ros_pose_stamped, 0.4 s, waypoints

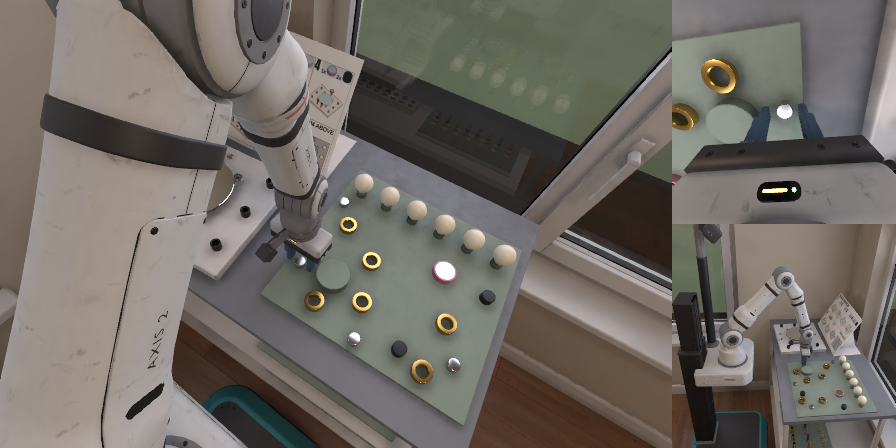R 478 105 27, 0 0 -100, -2 100 0, 40. Base. Camera 205 -106 671, 50 26 -82, 56 -82 8
pose: {position: {x: 0.4784, y: 0.1054, z: 0.0273}, orientation: {x: -0.011, y: 1.000, z: 0.002, w: 0.000}}
gripper: {position: 0.0405}
base: {forward: 0.0000, left: 0.0000, turn_left: 0.000}

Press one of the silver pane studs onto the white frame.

pose: {position: {x: 0.4788, y: 0.1057, z: 0.0181}, orientation: {x: -0.011, y: 1.000, z: 0.001, w: 0.001}}
